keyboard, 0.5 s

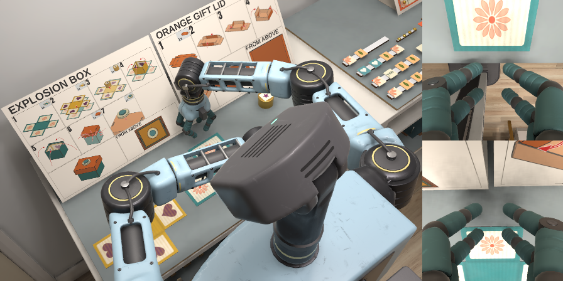R -119 979 785, -4 100 5, 82 0 57, 23, tips 19 -20 131, 19 20 131, -19 20 131, -19 -20 131. L 56 978 534, 4 100 -4, 82 -1 57, 23, tips 19 19 131, 19 -20 131, -19 -20 131, -19 20 131. Base. Camera 1870, -6 80 60, 100 8 0

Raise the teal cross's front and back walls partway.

R> a3 f21 s2 q1 l1 L> a2 f19 k1 q1 x1
